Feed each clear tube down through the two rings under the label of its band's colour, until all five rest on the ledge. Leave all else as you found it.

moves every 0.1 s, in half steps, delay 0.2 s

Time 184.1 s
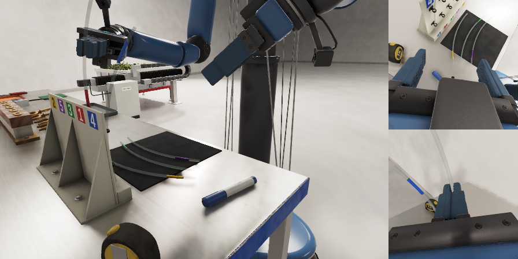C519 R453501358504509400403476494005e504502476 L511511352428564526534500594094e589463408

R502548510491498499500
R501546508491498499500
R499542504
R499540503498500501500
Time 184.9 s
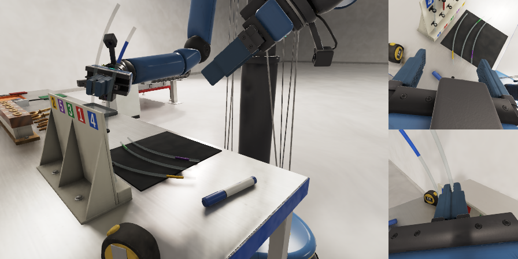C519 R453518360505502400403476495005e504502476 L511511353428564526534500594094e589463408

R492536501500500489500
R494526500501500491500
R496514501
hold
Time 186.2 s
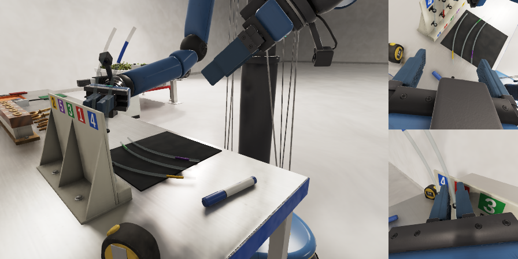C519 R451527361505502400401485495015e501501474 L511511353428564526534500594094e589463408

R506500521501500502500
R511502543505498502500
R517508553524490508500
R518512555542484517500
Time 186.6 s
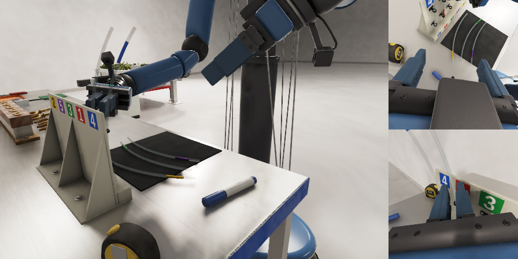C519 R452527365506504400401484494015e504502477 L510511352428564526534500594094e589463408

R515518554550484520500
R517526551552484520500
R517534547552482520500
R516538543552482520500
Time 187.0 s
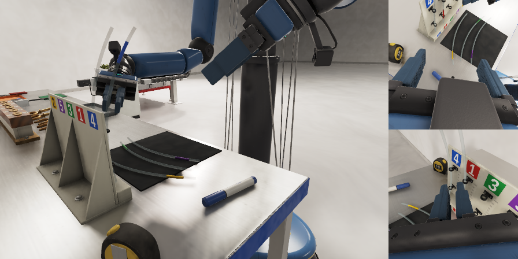C519 R456531377514539409406476475015e509503483 L511511353428564526534500594094e589463408

R516542539552482520500
R517546534552482520500
R517550528552482521500
R515552522552482521500
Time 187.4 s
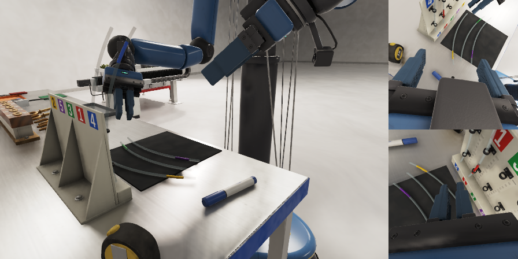C519 R460541386517573434415477453015e508503481 L510511353428564526534500594094e589463408

R513554519552482520500
R510556516552482520500
R509558512552482520500
R507556508549484518500
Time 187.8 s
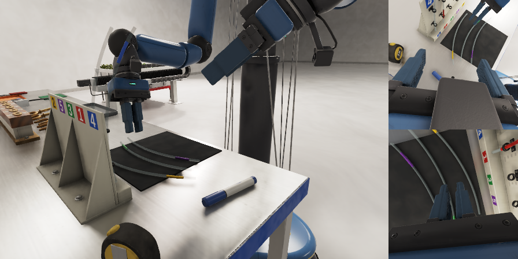C519 R463553391510595470425487435015e504501473 L511511353428564526534500594094e589463408

R504546505537488514500
R503536503524492508500
R501520504512496504500
hold
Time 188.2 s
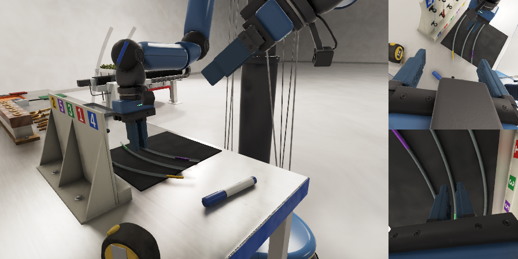C519 R464564392501600499433500426015e502498462 L511511352428564526534500594094e589463408

R501500502
hold
R500502500500500500507
R502512499
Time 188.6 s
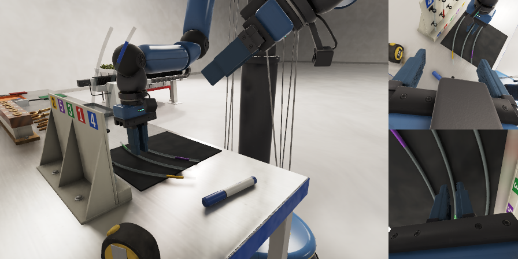C519 R464565392500600500433500425015e502498462 L511511353428564526534500594094e589463408

R502522499
R502520499
R501514502
hold
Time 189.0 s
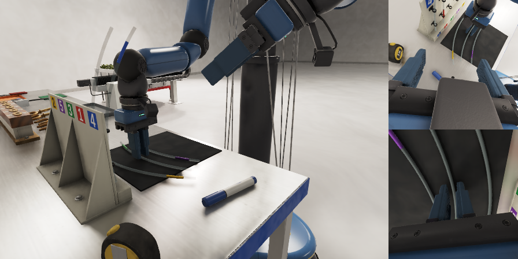C519 R464569392500600501433501425022e502498461 L511511352428564526534500594094e589463408

hold
hold
hold
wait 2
R500502500500500500478
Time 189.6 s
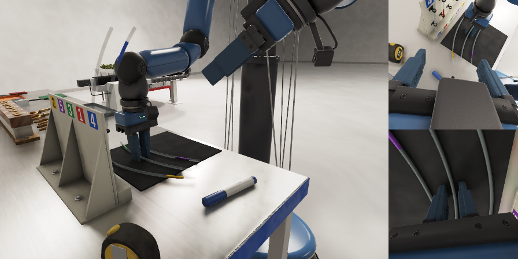C519 R464569392500600500433500425022e502498461 L511511353428564526534500594094e589463408

hold
hold
hold
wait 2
R500490500
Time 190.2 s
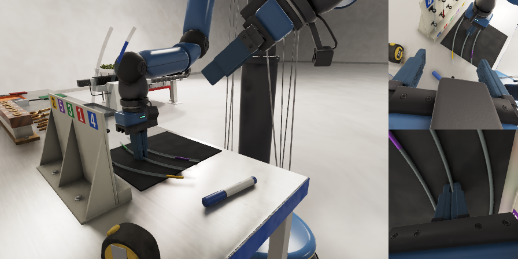C519 R464569392500600500433500425005e502498461 L511511353428564526534500594094e589463408

R500470500
R497442499490502495500
R497418499471504489500
R497406497457504486500
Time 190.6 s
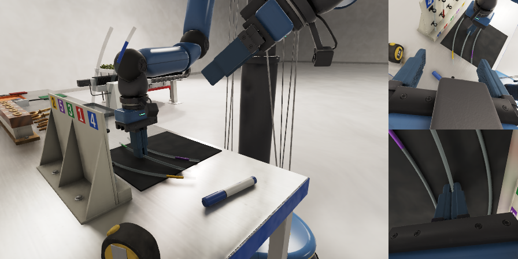C519 R464564392501600499433499425005e502499463 L510511352428564526534500594094e589463408

R497404497451506484500
R495402493449508482500
R492404490450510480500
R491406486450512480500
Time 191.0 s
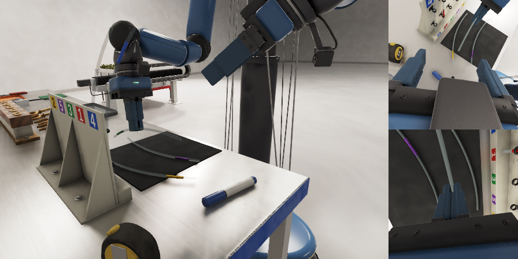C519 R463544391510594466429483431005e505502475 L511511353428564526534500594094e589463408

R488410483450514480500
R485412482452516479500
R482412481452520479500
R478416476453522481500
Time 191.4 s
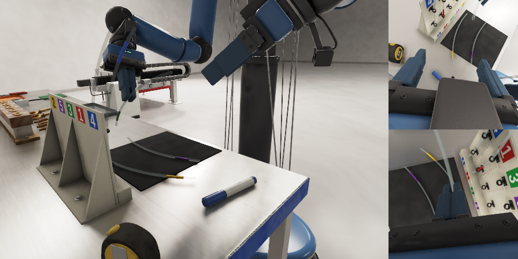C519 R461524388518572433420472448005e507503480 L511511352428564526534500594094e589463408

R475420471453524483500
R469428467453526483500
R460436461453526483500
R457452458458526485500
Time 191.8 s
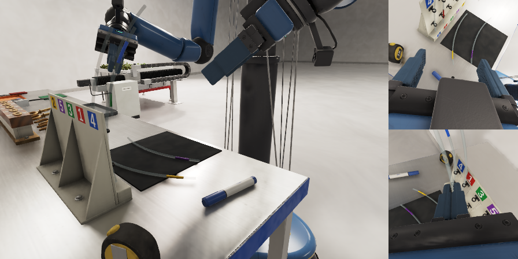C519 R456505382513542410409470473005e508503483 L511511353428564526534500594094e589463408

R460472459464524490500
R466488465475516494500
R473496472487508498500
R481500482496504499500
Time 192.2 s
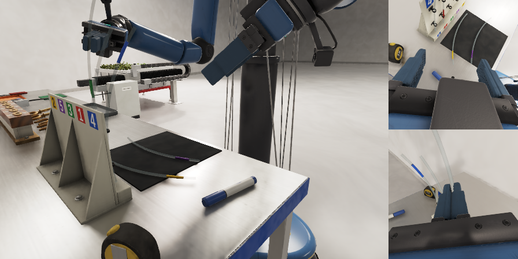C519 R447496373498513401403475498005e507503482 L511511353428564526534500594094e589463408

hold
R500500500
hold
hold
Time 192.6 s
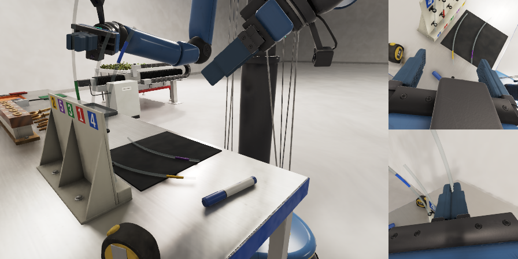C519 R443496370496509401403476502005e506503480 L510511352428564526534500594094e589463408

R502506493
R501514485
R500520489
R499524498
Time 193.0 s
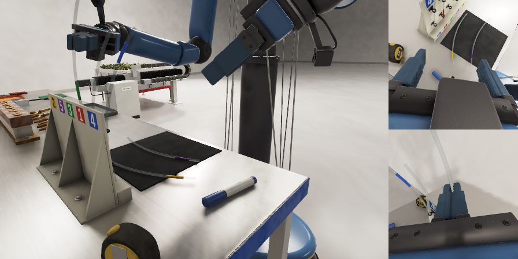C519 R443497369496509401403476502005e505503479 L511511353428564526534500594094e589463408

R500532506497500499500
R503542509494500500500
R503546509492498501500
R501546508492498501500
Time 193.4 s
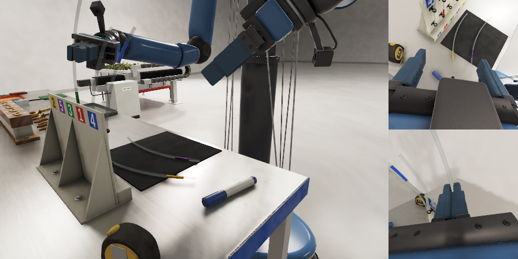C519 R443504369496508400403476502005e506503480 L510511352428564526534500594094e589463408

R499544504
R498540501
R497532499
R496528501501500497500
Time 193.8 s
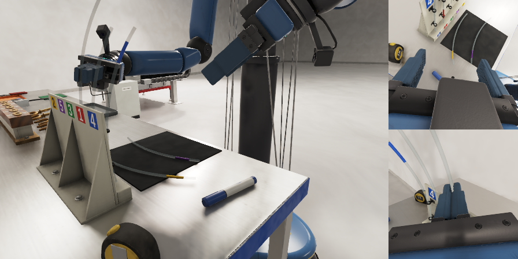C519 R444514370497503400403476502005e506503480 L511511353428564526534500594094e589463408

R494534502499500492500
R491542503498500488500
R490536502498500488500
R494526500499500492500
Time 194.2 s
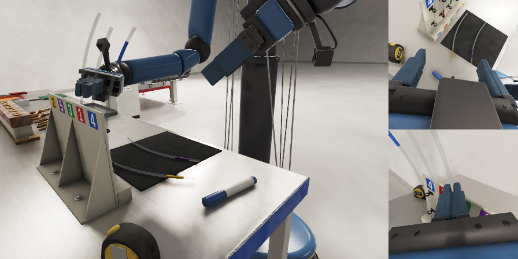C519 R443522370497503400402480502005e503502478 L511511353428564526534500594094e589463408

R498514501501500496500
hold
hold
hold
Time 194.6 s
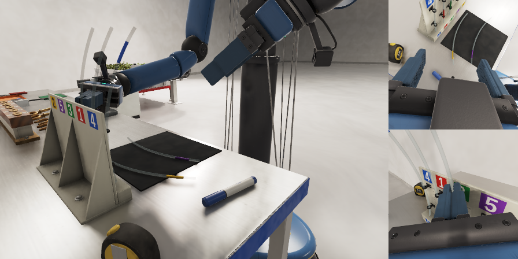C519 R441527370497502400401485503005e502502477 L510511352428564526534500594094e589463408

hold
R500500500
R500500500500500500511
hold
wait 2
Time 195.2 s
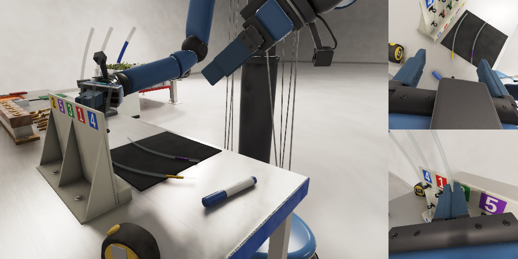C519 R441527370497502400401485503005e502502477 L510511353428564526534500594094e589463408

hold
hold
R504500511
R511502530
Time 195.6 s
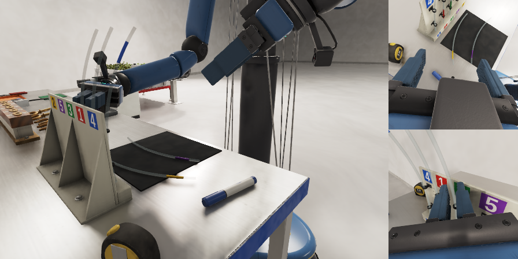C519 R441527370497502400401485503016e502502477 L511511353428564526534500594094e589463408

R518504544510496505500
R523506551530488513500
R525510552542482515500
R527518550546482515500
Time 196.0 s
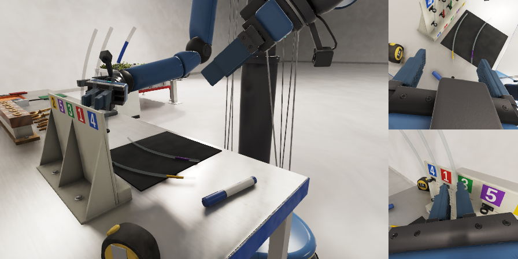C519 R445528379501513401402481496016e508503483 L510511353428564526534500594094e589463408

R529526545547480517500
R530530542547480517500
R531532538547482517500
R534536535547480517500
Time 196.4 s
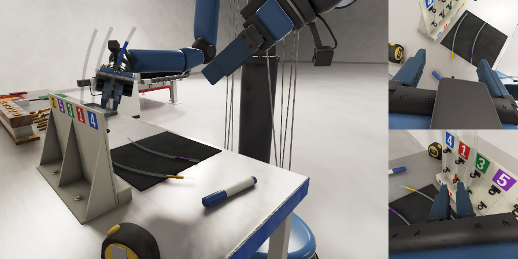C519 R451533389511547412407474475016e511504486 L511511353428564526534500594094e589463408

R535538532549480516500
R534540528547482517500
R532544524546482515500
R529546521546480515500
